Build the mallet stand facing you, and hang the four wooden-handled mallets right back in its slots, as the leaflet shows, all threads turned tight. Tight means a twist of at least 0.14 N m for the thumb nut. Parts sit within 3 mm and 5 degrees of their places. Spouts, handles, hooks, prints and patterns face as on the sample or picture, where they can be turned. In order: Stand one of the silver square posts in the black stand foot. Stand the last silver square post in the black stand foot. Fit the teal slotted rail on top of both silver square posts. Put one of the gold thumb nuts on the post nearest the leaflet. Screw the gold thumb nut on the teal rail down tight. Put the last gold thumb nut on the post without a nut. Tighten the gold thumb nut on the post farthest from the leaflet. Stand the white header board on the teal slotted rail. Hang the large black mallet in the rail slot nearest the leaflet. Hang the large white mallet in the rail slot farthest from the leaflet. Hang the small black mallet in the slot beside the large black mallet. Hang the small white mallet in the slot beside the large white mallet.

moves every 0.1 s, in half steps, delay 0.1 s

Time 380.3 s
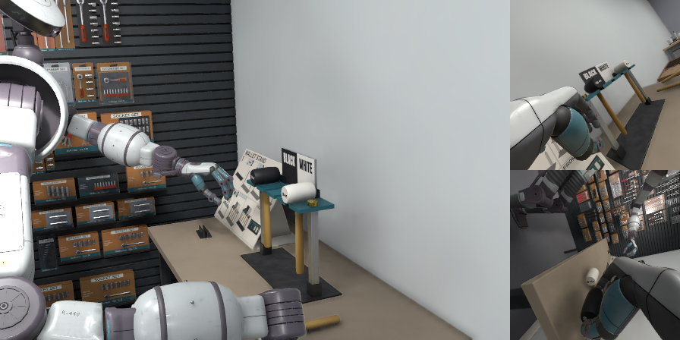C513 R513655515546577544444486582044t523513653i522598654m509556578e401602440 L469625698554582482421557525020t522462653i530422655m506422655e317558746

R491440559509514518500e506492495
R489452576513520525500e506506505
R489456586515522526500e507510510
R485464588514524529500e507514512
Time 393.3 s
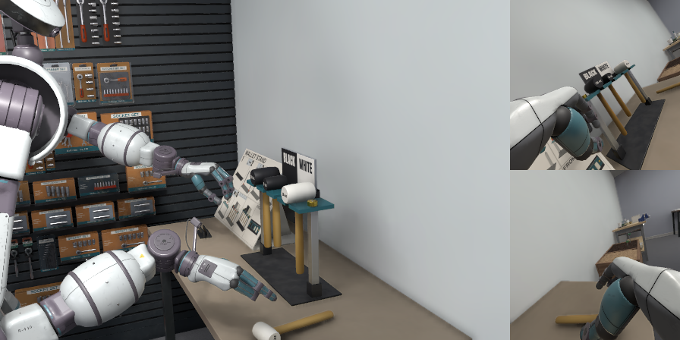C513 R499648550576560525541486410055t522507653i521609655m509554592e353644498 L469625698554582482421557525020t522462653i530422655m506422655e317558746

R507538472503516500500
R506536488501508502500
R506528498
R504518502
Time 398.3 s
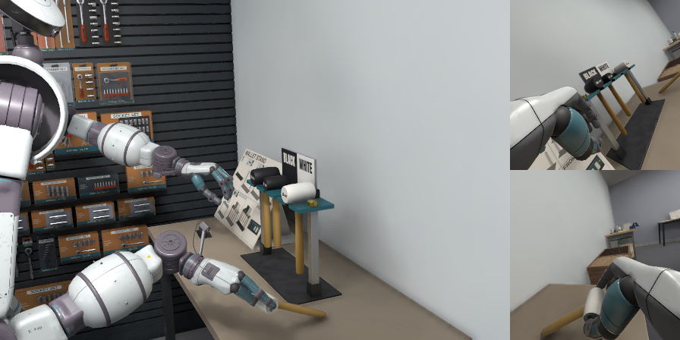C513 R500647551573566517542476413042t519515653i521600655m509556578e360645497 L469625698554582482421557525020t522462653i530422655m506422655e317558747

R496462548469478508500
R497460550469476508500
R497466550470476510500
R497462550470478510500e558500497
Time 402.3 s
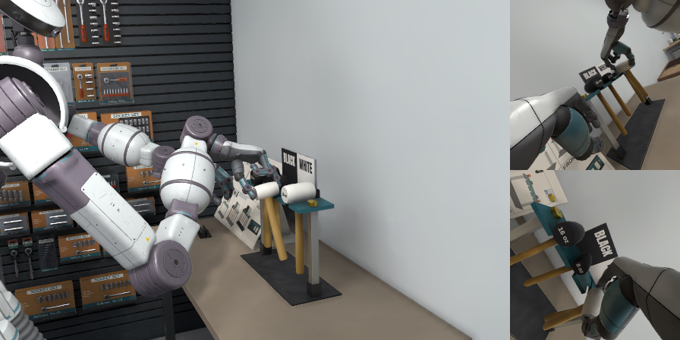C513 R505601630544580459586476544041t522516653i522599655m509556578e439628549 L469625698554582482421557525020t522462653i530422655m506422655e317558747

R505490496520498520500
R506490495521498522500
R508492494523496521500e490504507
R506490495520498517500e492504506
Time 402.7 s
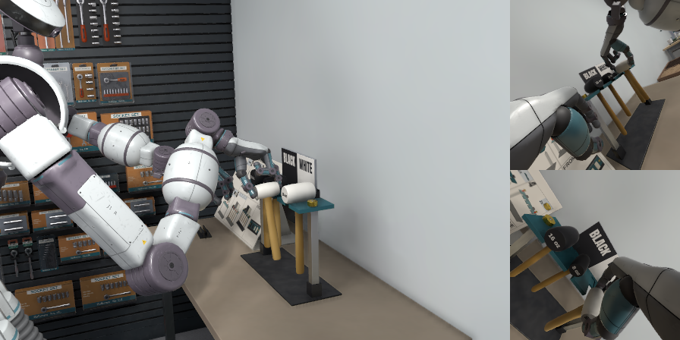C513 R506600630532591472589482543041t522516653i522599655m509556578e437629552 L469625698554582482421557525020t522462653i530422655m506422655e317558747

R502492496515498514500e495502506
R502494499509500508500
R500496500505500504500
hold
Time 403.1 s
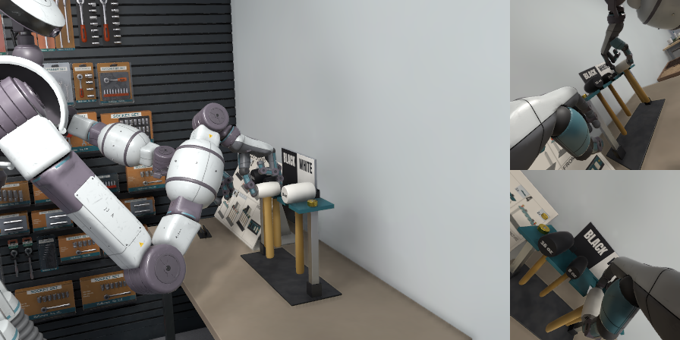C513 R506600630525595481589485542041t521516653i522599655m509556578e436629553 L469625698554582482421557525020t522462653i530422655m506422655e317558746

hold
hold
hold
R501496502t501523497
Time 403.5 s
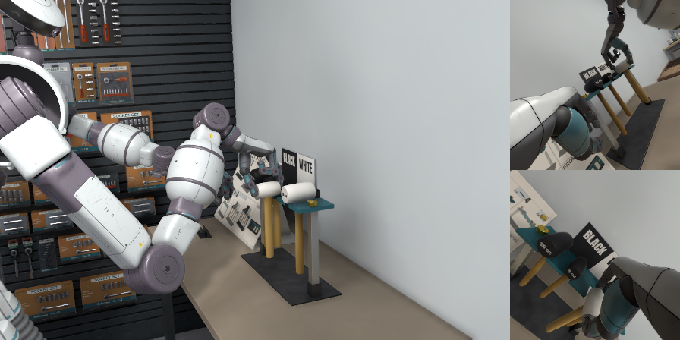C513 R507600630524595483589485542041t521516653i522599655m509556578e435629553 L469625698554582482421557525020t522462653i530422655m506422655e317558746

R507496502503500500500
R515496506506502501500t501522497i502480497e510494497
R523496511e521488492
R530496513e537478483
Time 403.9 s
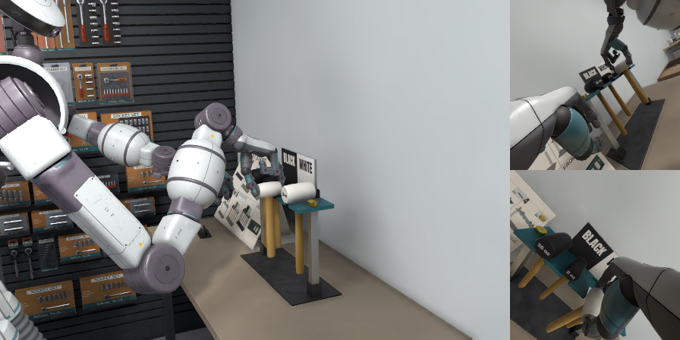C513 R508600631524596484590484541041t521516653i522599655m509556578e437628552 L469625698554582482421557525020t522462653i530422655m506422655e317558746

R532496513e547472475
R531498512e550468470
R528498511e549468469
R522496509e538474474
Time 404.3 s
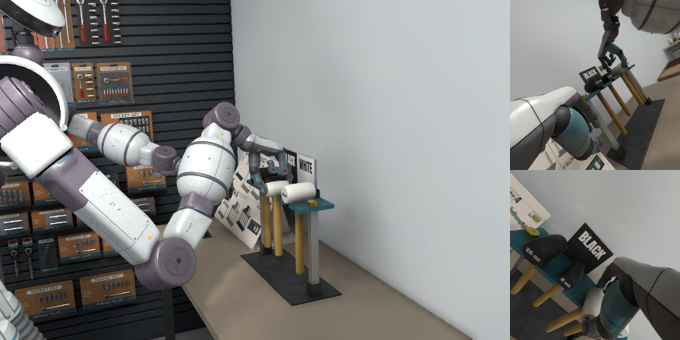C513 R515600633524596484590484541041t522516653i522599655m509556578e447622547 L469625698554582482421557525020t522462653i530422655m506422655e317558746

R514496505t501521497i501481497e527480483
R505494504e514490489
Re506496495
hold
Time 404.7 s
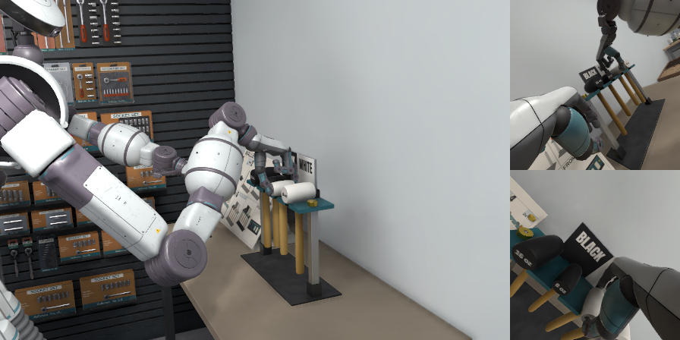C513 R518600634524596484590484541041t522515653i521599654m509556578e450619545 L469625698554582482421557525020t522462653i530422655m506422655e317558746

hold
hold
hold
R500496500e507496492
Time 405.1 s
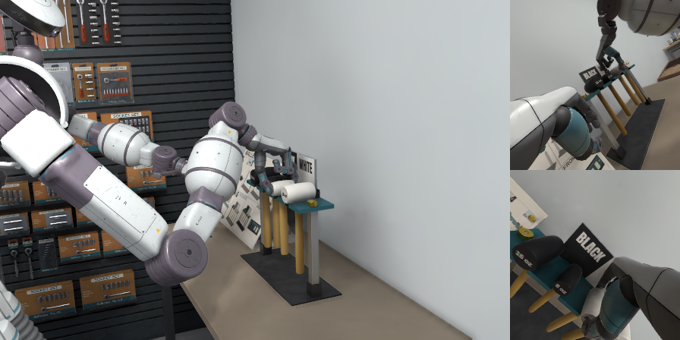C513 R518600634524596485590484541041t522515653i521599654m509556578e450619545 L469625698554582482421557525020t522462653i530422655m506422655e317558747

Re514490485
R503498500501498502500e520486480
R504500502e521484477
R504500499501498502500e516488481
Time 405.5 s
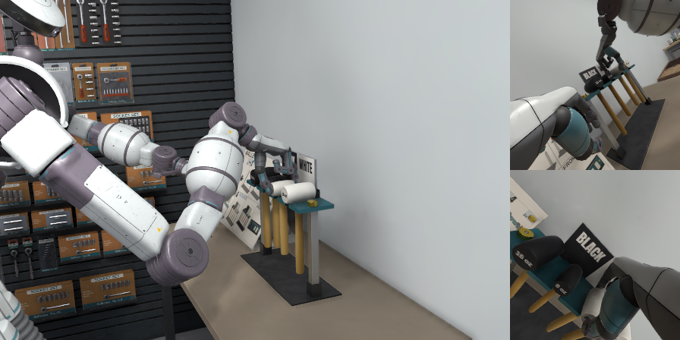C513 R518601635524596485590484541041t522515653i521599654m509556578e452618543 L469625698554582482421557525020t522462653i530422655m506422655e317558747

R503500500
R500500500
R500498500
hold
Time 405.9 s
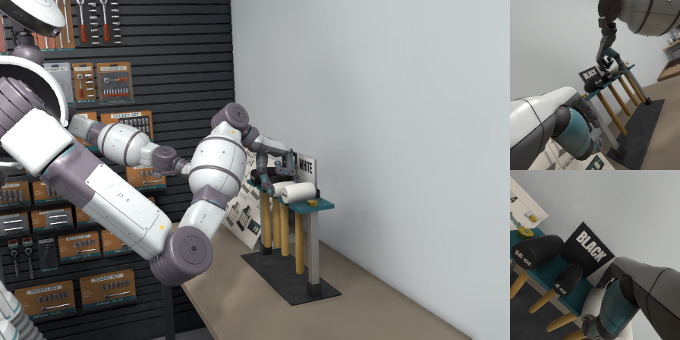C513 R519601635523596486590485542041t522515653i521599654m509556578e454617541 L469625698554582482421557525020t522462653i530422655m506422655e317558747

hold
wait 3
R500500500t500511499i502491499
Rt501500500i500499500
Rt500499500i500501500
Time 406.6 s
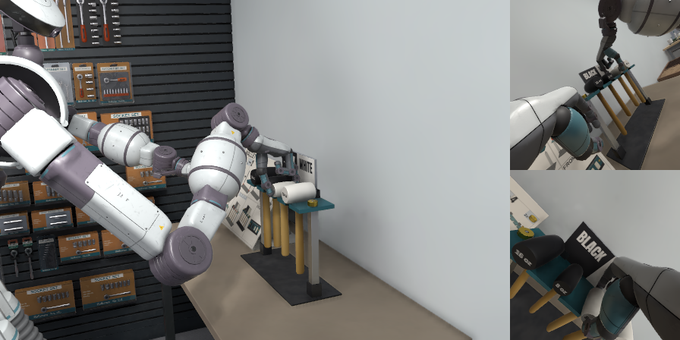C513 R519601635523596486589485542042t522515653i521600654m509556578e454617541 L469625698554582482421557525020t522462653i530422655m506422655e317558747

hold
Rt499500500i500501500
Rt500499500i500501500
Rt500496500i500505500m500500501
Rt500495500i500506500m500499507
Rt499497500i500504500m500498509
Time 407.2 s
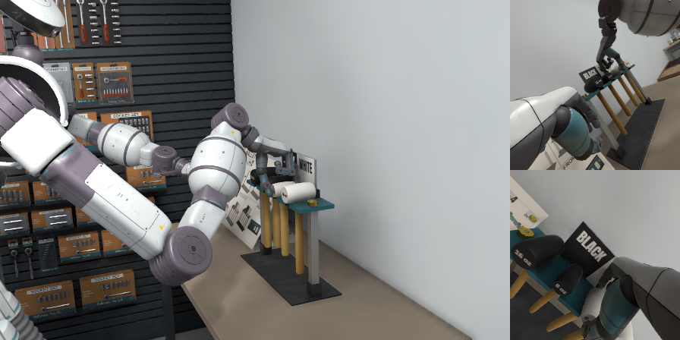C513 R519601635523596486589485542049t522510653i521605654m509555580e454617541 L469625698554582482421557525020t522462653i530422655m506422655e317558747

Rt499500500m500499510
Rm500500507
Rm500501505
Rm500500503
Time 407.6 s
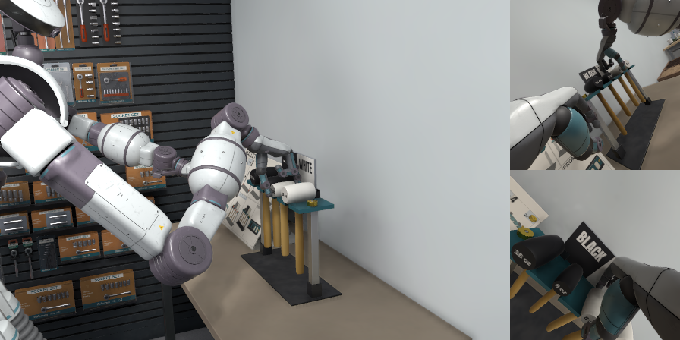C513 R519601635523596486589485542050t521510653i521606654m509554590e454617541 L469625698554582482421557525020t522462653i530422655m506422655e317558747

Rm500500502
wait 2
R497498500502498496500
R494496499504496492500
R493494498507496482500
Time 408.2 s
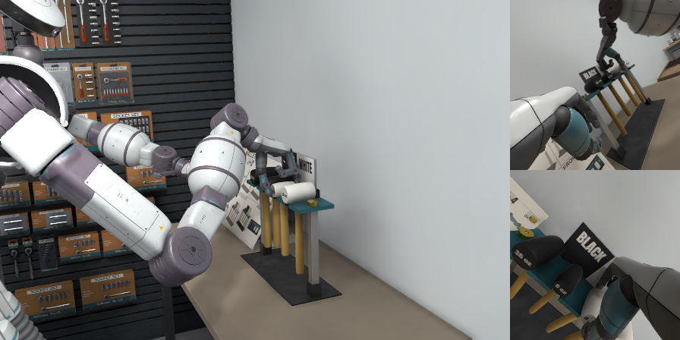C513 R518601635526596487588482543050t521510653i521606654m509554593e453617539 L469625698554582482421557525020t522462653i530422655m506422655e317558747

R492492496511494474500
R488490497515492469500
R488490497515492466500
R489488498517492465500
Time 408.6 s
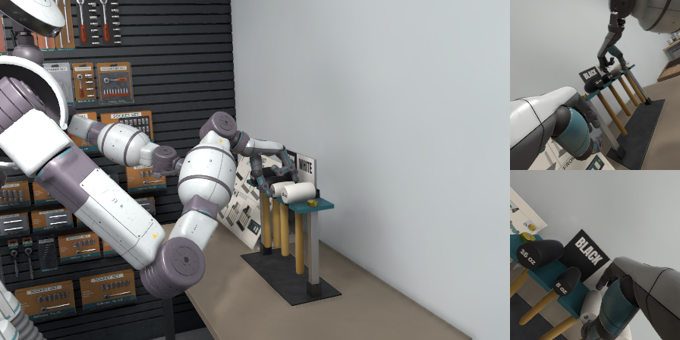C513 R517599634541591495582465544050t521510653i521606654m509554593e450621533 L469625698554582482421557525020t522462653i530422655m506422655e317558747

R489490498515492466500
R488492501515492469500e475516446
R493492500511494472500
R502494503510494480500
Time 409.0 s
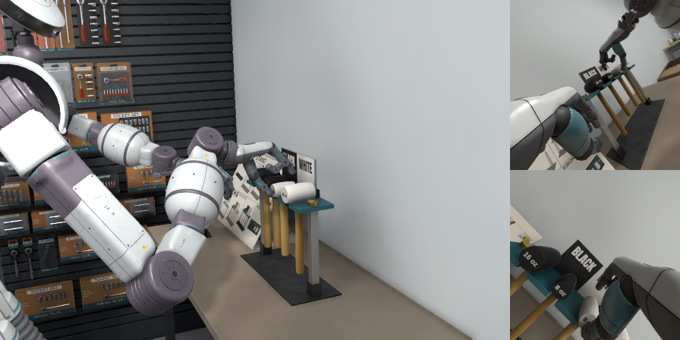C513 R516596635560579506570443544050t521510653i521606654m509554593e444625523 L469625698554582482421557525020t522462653i530422655m506422655e317558747

R509496506506496488500
R515496506
R518498507t501503500
R516498505
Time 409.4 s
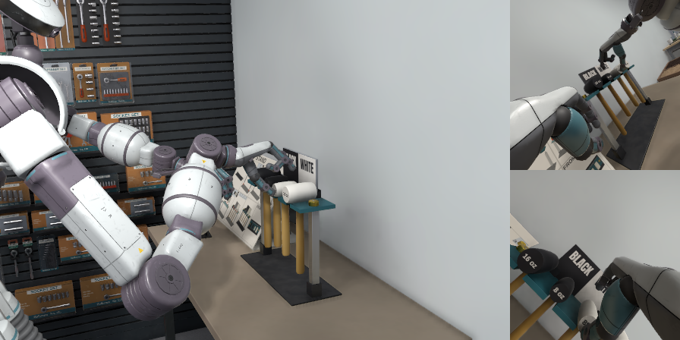C513 R518595636566574510564437543053t521507653i521606654m509554593e443625519 L469625698554582482421557525020t522462653i530422655m506422655e317558747

R514500505t501505500
Rt501506500
hold
Rt500507500
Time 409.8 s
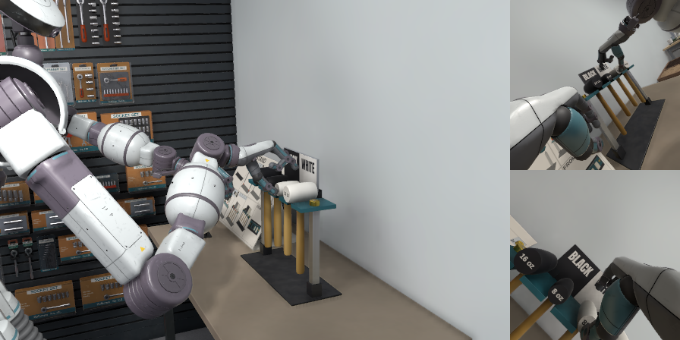C513 R519595637566575510564437543052t522508653i521606654m509554593e444625520 L469625698554582482421557525020t522462653i530422655m506422655e317558747

hold
Rt500506500
hold
Rt500506500
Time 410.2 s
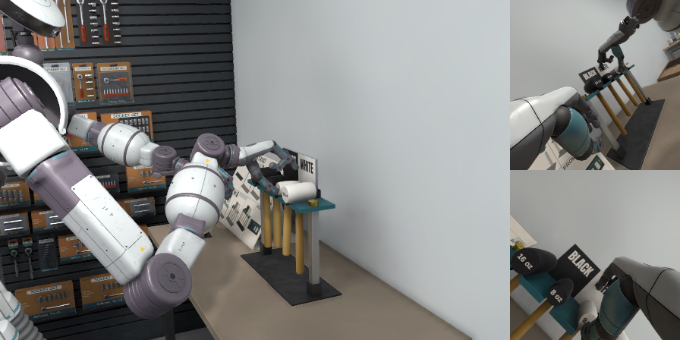C513 R519595637566574510564437543049t522510653i521606654m509554593e444625520 L469625698554582482421557525020t522462653i530422655m506422655e317558747

hold
Rt500505501
Rt500504501
hold
